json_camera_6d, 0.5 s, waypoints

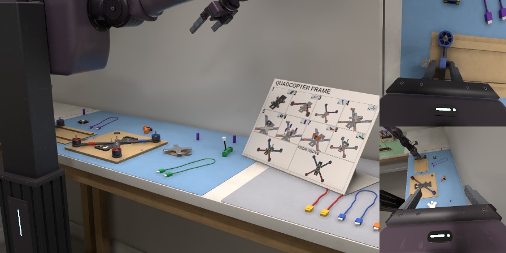R 52 -346 1461, -57 47 68, 66 -22 71, 110. L -614 -4 1797, 23 80 55, 82 15 -56, 33. Base. Camera 494, -1 -96 -26
{"right": {"position": [0.052, -0.346, 1.461], "rotation": [-0.484, -0.855, 0.184, 0.664, -0.222, 0.714], "gripper": 0.110}, "left": {"position": [-0.614, -0.004, 1.797], "rotation": [0.532, -0.575, 0.621, 0.815, 0.151, -0.559], "gripper": 0.033}, "base": [0.000, 0.000, 0.000]}

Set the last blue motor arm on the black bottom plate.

{"right": {"position": [0.053, -0.346, 1.461], "rotation": [-0.484, -0.855, 0.185, 0.664, -0.221, 0.714], "gripper": 0.110}, "left": {"position": [-0.614, -0.004, 1.797], "rotation": [0.539, -0.575, 0.615, 0.810, 0.153, -0.566], "gripper": 0.000}, "base": [0.000, 0.000, 0.000]}
